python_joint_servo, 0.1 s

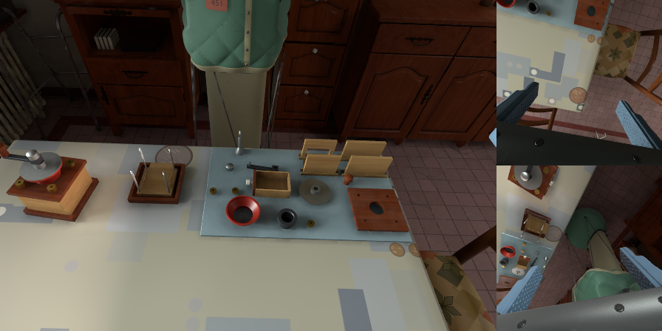R joints 141 87 -106 123 -47 116 -80, 437 -473 520, -20 24 -95, -76 -65 0, 110. L joints 124 52 -111 87 109 -97 32, 822 414 485, 0 0 -100, 0 100 0, 110. Torso joints 647. Base. Camera 1085 51 716, -66 1 -75, -2 100 3
right.servo_j([2.463, 1.523, -1.847, 2.146, -0.827, 2.018, -1.402])
right.gripper.move(0.110)
left.servo_j([2.158, 0.913, -1.939, 1.520, 1.910, -1.694, 0.563])
left.gripper.move(0.110)
torso.move(0.647)
base.move(0.000, 0.000, 0.000)

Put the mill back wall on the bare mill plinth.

base.move(-0.001, -0.004, 0.016)
